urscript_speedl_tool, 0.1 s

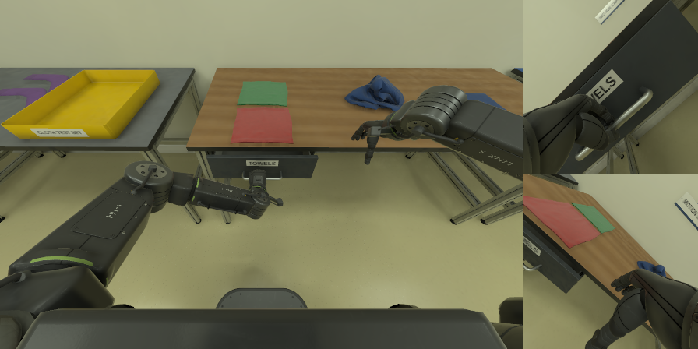R 290 354 374, 0 100 0, 0 0 100, 81, tips 13 -10 103, 18 89 104, 3 90 105, -11 90 102, -24 88 86. L -2 590 435, 0 86 50, -1 50 -86, 0, tips 13 -37 103, 18 -48 105, 3 -47 104, -10 -51 102, -23 -52 92. Base. Head 0 52. Camera 1269, 0 79 62, 100 0 0

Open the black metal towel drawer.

speedl(in_tool([0.000, 0.000, 0.000, 0.00, 0.00, 0.00]), a=5) # right
rq_move(0) # right
set_thumb([0.000, 0.000, 0.000]) # right
set_index([0.000, 0.000, 0.000]) # right
set_middle([0.000, 0.000, 0.000]) # right
set_ring([0.000, 0.000, 0.000]) # right
set_little([0.000, 0.000, 0.000]) # right
speedl(in_tool([-0.001, 0.020, -0.012, 0.00, 0.00, 0.00]), a=5) # left
rq_move(255) # left
set_thumb([0.000, 0.000, 0.000]) # left
set_index([0.000, 0.000, 0.000]) # left
set_middle([0.000, 0.000, 0.000]) # left
set_ring([0.000, 0.000, 0.000]) # left
set_little([0.000, 0.000, 0.000]) # left
set_base([0.000, 0.000, 0.00])
set_head([0.00, 0.00])
